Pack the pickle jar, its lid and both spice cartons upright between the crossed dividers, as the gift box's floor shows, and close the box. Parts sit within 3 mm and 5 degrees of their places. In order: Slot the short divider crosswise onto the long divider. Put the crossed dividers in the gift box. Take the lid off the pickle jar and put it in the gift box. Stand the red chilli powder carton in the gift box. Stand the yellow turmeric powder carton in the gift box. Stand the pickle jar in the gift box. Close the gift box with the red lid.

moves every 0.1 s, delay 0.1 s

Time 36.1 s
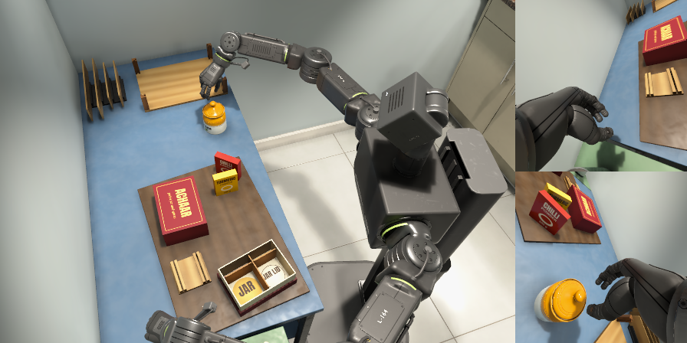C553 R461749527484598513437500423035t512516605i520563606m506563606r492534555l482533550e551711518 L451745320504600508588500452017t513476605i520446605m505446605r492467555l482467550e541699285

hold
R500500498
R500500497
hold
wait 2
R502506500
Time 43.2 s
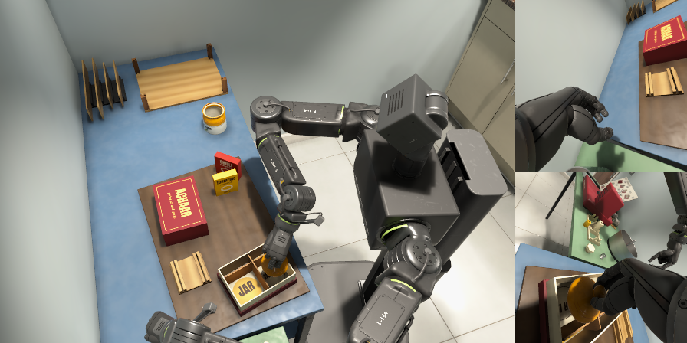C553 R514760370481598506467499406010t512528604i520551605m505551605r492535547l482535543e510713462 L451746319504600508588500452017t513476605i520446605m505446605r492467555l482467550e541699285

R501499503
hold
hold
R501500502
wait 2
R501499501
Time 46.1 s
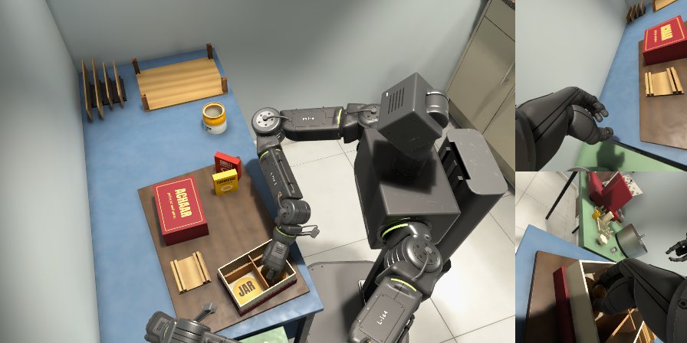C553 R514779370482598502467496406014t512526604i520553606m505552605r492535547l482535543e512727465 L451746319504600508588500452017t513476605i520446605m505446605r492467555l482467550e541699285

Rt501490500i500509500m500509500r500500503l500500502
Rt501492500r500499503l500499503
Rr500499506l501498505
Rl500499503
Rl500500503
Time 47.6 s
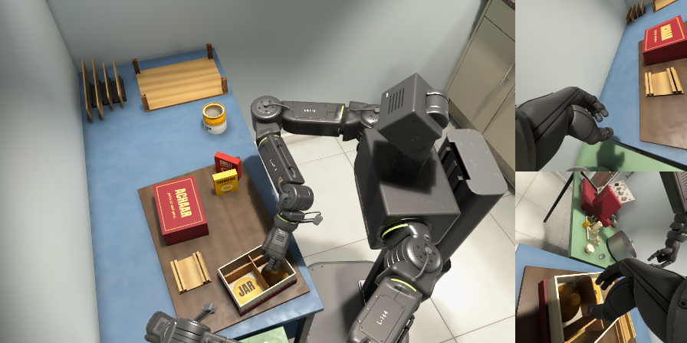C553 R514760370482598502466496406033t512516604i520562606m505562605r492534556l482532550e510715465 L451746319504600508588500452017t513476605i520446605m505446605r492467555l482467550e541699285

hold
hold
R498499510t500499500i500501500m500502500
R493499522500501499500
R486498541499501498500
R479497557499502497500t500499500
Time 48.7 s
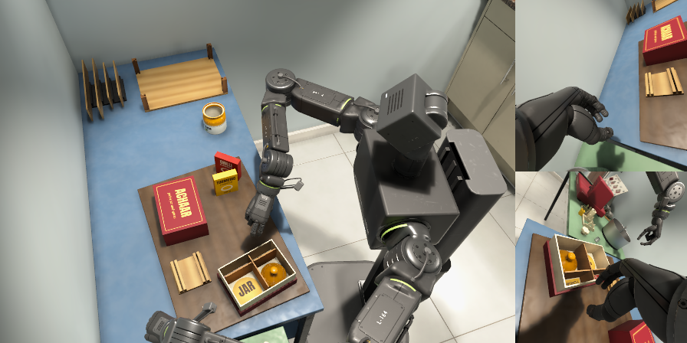C553 R500759405488599501463497407036t512515604i520563606m505564605r492534556l483532550e528712500 L451745319504600508588500452017t513476605i520446605m505446605r492467555l482467550e541699285

R472496577499503496500e547494543
R471497577499502496500
R472497577500502496500
R472498576500502496500
R472497576500502496500
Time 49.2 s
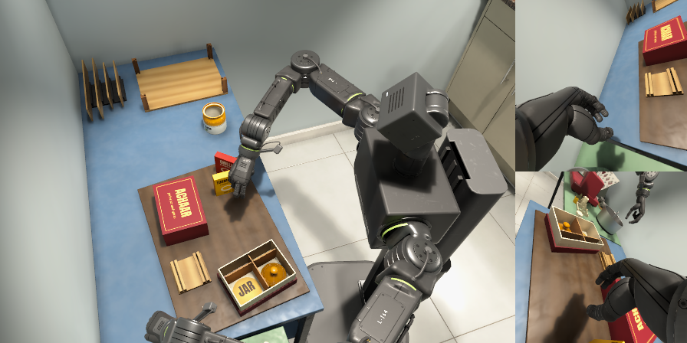C553 R489758434494600500460498408036t512515604i520563606m505564605r492534556l483532550e546711516 L451746319504600508588500452017t513476605i520446605m505446605r492467555l482467550e541699285

R473497575500502496500
R474497571500502496500
R480497558
R485498542501501498500
R492498524
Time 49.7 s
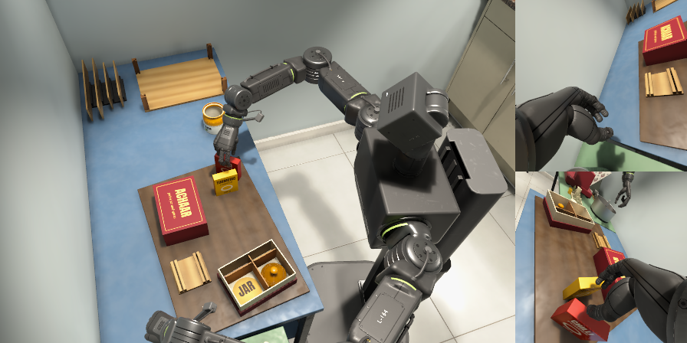C553 R479757462499600499458499409036t512515604i520563606m505564605r492534556l483532550e553712519 L451746320504600508588500452017t513476605i520446605m505446605r492467555l482467550e541699285

hold
hold
R501500500500500500500
hold
hold
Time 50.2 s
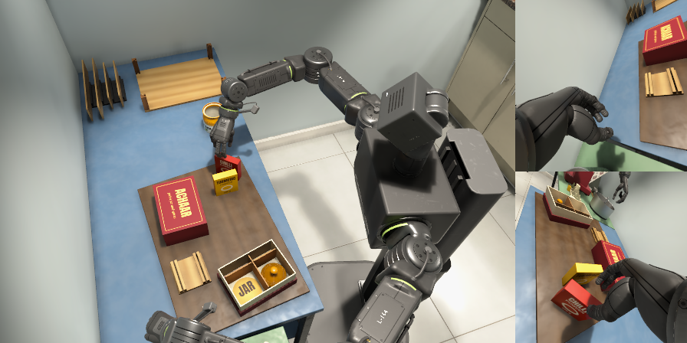C553 R477757467500600500457500410036t512515604i520563606m505564605r492534556l482532550e553712519 L451746320504600508588500452017t513476605i520446605m505446605r492467555l482467550e541699285

hold
hold
hold
R501499499
R501499498
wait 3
R501507500
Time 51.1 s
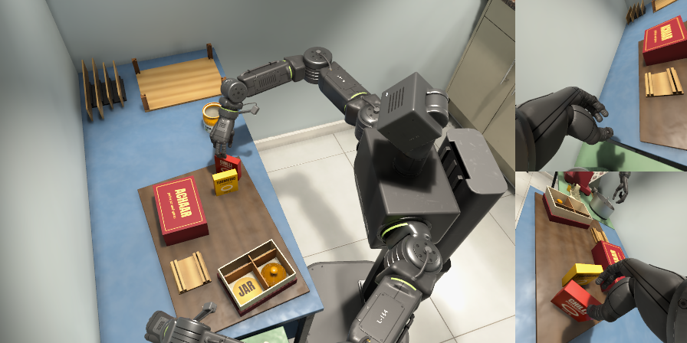C553 R477757466500600500457500410036t512515604i520563606m505564605r492534556l483532550e552712519 L451746320504600508588500452017t513476605i520446605m505446605r492467555l482467550e541699285

R502516500e497501499
R502524500501500500500
R501527500
R501525500
R501521500
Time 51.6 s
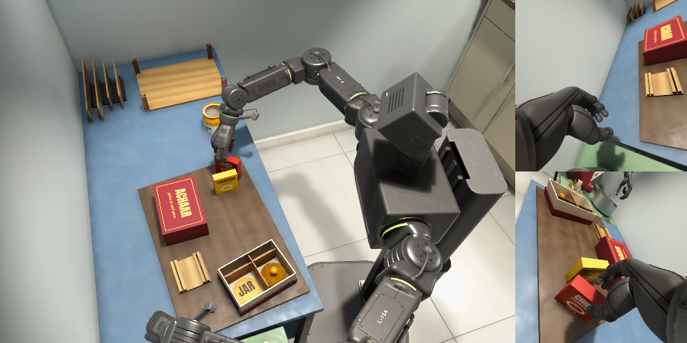C553 R477765466500600500457500410036t512515604i520563606m505564605r492534556l483532550e552713519 L451746320504600508588500452017t513476605i520446605m505446605r492467555l482467550e541699285

R501513500
hold
hold
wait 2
Rt500505500i500494500m500495500
hold
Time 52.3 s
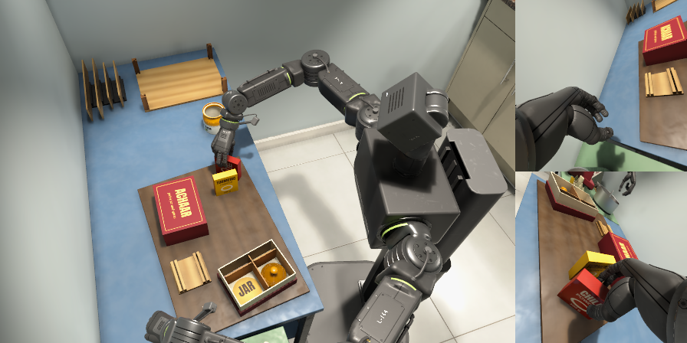C553 R477769466500600500457500410036t512515604i520563606m505564605r492534556l482532550e552714518 L451746320504600508588500452017t513476605i520446605m505446605r492467555l482467550e541699285

Rt500505500i500494500m500495500
Rt500504500i500494500m500495500
Rt500504500i500494500m500495500
Rt500504500i500493500m500495500
Rt500499500i499499499m500495500
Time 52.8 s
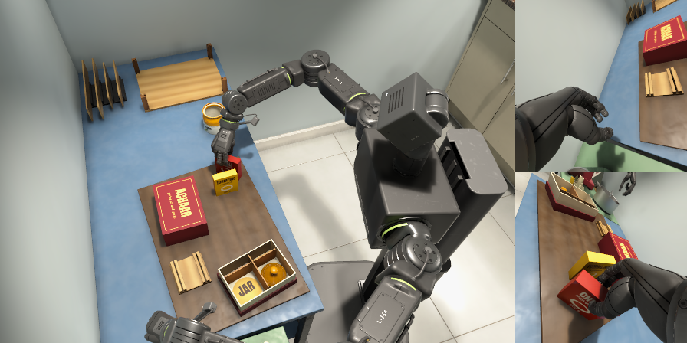C553 R477769466500600500457500410022t512521605i521555606m505556605r492534556l483532550e552714518 L451746320504600508588500452017t513476605i520446605m505446605r492467555l482467550e541699285

Rt500503500i499497499m500499500
Rt501507499i499496499m500499499r500500498l500501499
Rt501508498l500500498
R501498500t501508498i500495499m500498499r500500497
R501494500m500497499l500500498
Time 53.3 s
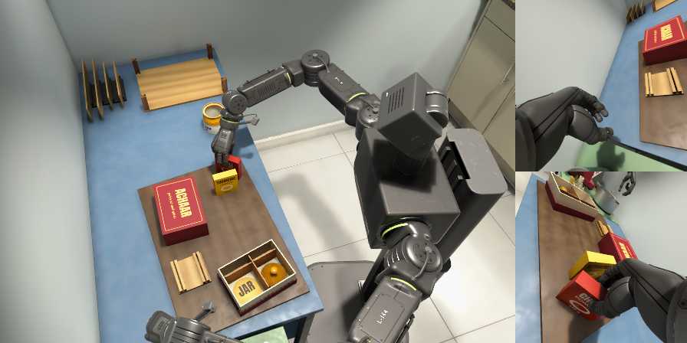C553 R477769466500600500457500410021t512521605i520554606m505555605r492534554l482533548e552714518 L451746320504600508588500452017t513476605i520446605m505446605r492467555l482467550e541699285

R501482500t501506499r499500498
R502466499r499500498l500501498
R502450498
R502437496500499500500
R502437486500496500500
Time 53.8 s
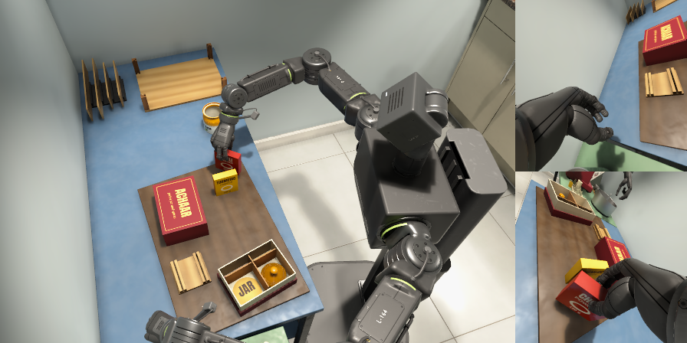C553 R477758466500600500457500410020t512521605i521553606m505555605r491534551l482534546e552711519 L451746320504600508588500452017t513476605i520446605m505446605r492467555l482467550e541699285

R504448471500491500500e482483490
R505466452500485500500
R507482435500480500500
R508493424500477500500
R509498420500476500500e455497466
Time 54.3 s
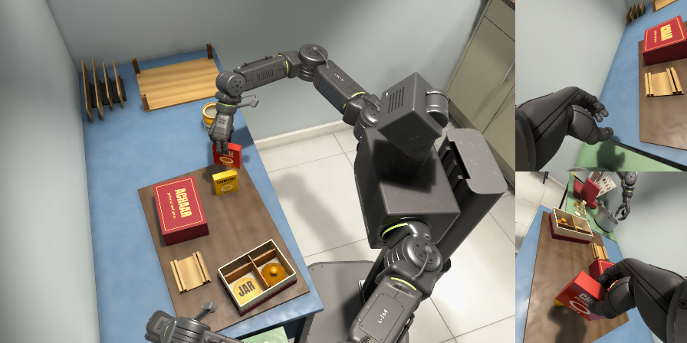C553 R478741450500600501474501403020t512521605i521553606m505555605r491534551l482534546e541706512 L451746320504600508588500452017t513476605i520446605m505446605r492467555l482467550e541699285

R509499419499476500500e453498460
R509499419499476500500e453496453
R509499418499476500500
R510500419500476500500
R509499419500476500500
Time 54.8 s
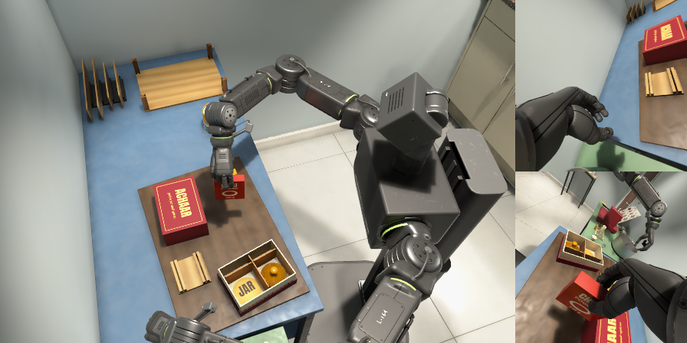C553 R482741416500600501509501400020t512521605i521553606m505555605r491534551l482534546e522705493 L451746319504600508588500452017t513476605i520446605m505446605r492467555l482467550e541699285

R509499419499476500500e464500431
R510500420499476500500e469494425
R510501422499476501500e476491423
R508508433499480501500e484490430
R506516450499485501500e491496446
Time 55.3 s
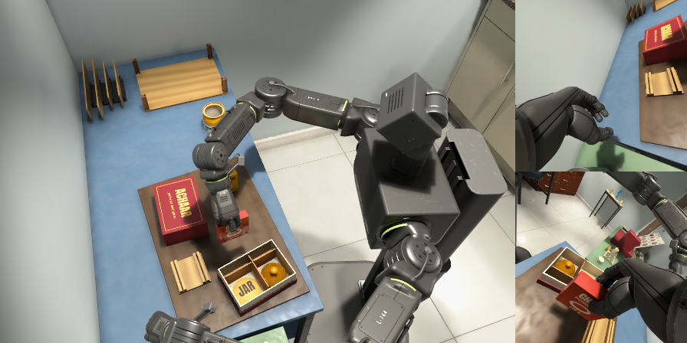C553 R486742380500600501545501411020t512521605i521553606m505555605r491534551l482534546e510703463 L451746319504600508588500452017t513476605i520446605m505446605r492467555l482467550e541698284

R504522470499491501500
R502522487
R501517496
hold
hold
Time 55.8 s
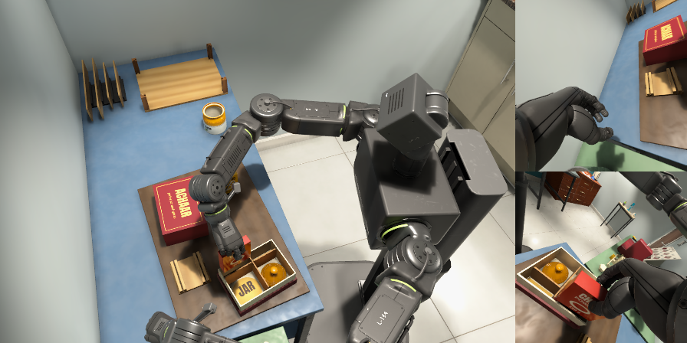C553 R486749372500600500552500415020t512521605i521553606m505555605r491534551l482534546e509705454 L451746319504600508588500452017t513476605i520446605m505446605r492467555l482467550e541699285

hold
hold
hold
hold
hold
R501499503
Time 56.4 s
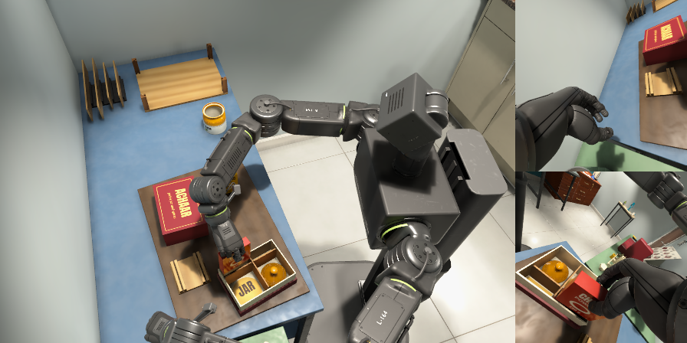C553 R486750372500600500552500415020t512521605i521553606m505555605r491534551l482534546e509705454 L451746319504600508588500452017t513476605i520446605m505446605r492467555l482467550e541699285

hold
hold
R502499502
hold
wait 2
R501499500500501499500
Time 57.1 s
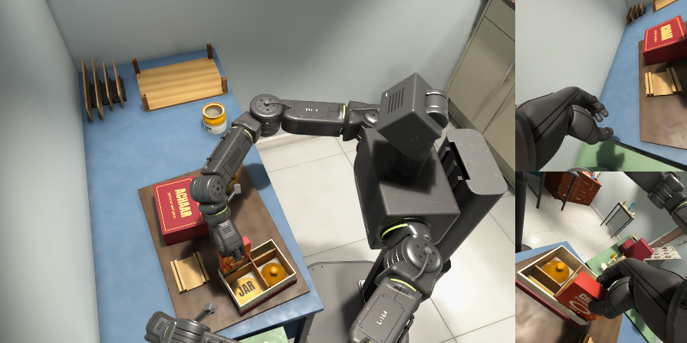C553 R486750372500600500552500414020t512521605i521553606m505555605r491534551l482534546e509705455 L451746319504600508588500452017t513476605i520446605m505446605r492467555l482467550e541699285

R500500499500503499500
R500503499500505499500
R500506499500505499500
R501509500
R501510500
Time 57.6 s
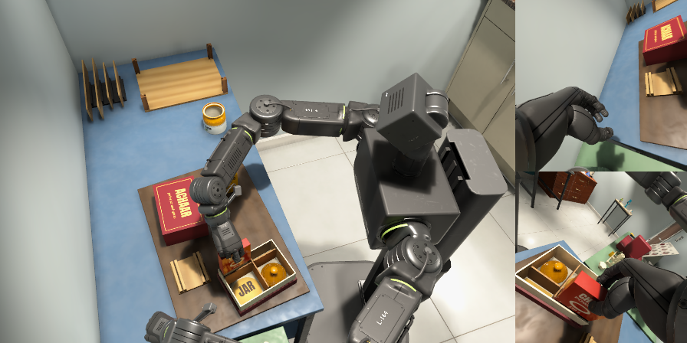C553 R486752371501600500547500412020t512521605i521553606m505555605r491534551l482534546e509706455 L451746319504600508588500452017t513476605i520446605m505446605r492467555l482467550e541699285

R501509501
R501506501
R502503501
R502501501
hold
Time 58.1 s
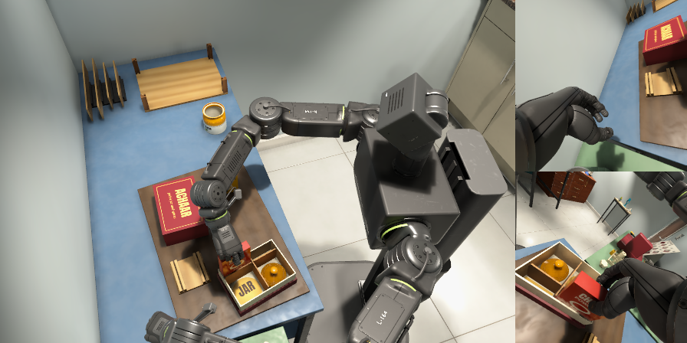C553 R486755371501600500547500412020t512521605i521553606m505555605r491534551l482534546e509708455 L451746319504600508588500452017t513476605i520446605m505446605r492467555l482467550e541699285

hold
hold
R501504501
R501511501
R501520501e500509498
R501525501e500513497
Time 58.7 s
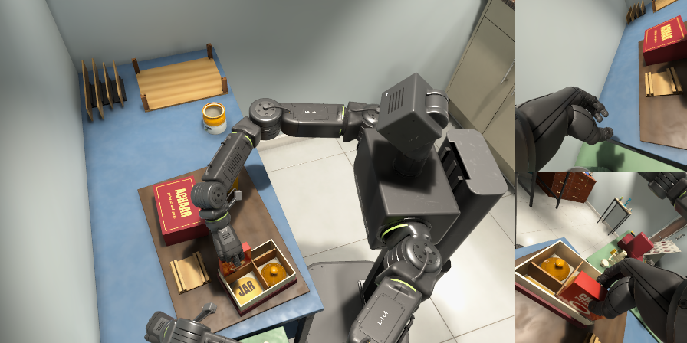C553 R486758371501600500547500412020t512521605i521553606m505555605r491534551l482534546e509709455 L451746319504600508588500452017t513476605i520446605m505446605r492467555l482467550e541699285

R501527501e501513499
R501525501499500501500e500514498
R501518501
R501511501
hold
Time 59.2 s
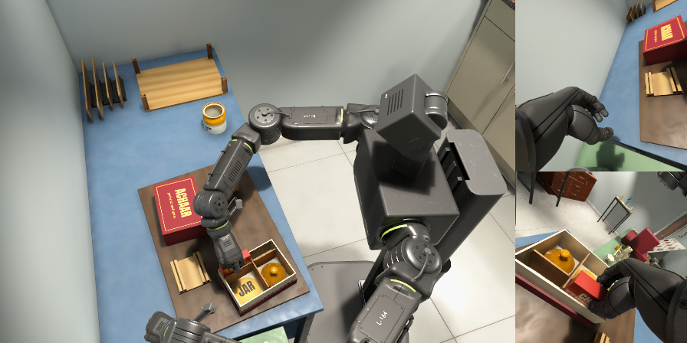C553 R486767371501600500547499412020t512521605i521553606m505555605r491534551l482534546e509714454 L451746319504600508588500452017t513476605i520446605m505446605r492467555l482467550e541699285

hold
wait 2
Rt501504500i499498500m500499500
R502500502t501500500i500499500m500499500
Rt500499500i500501500m500501500
Rt500498500i500502500m500502500
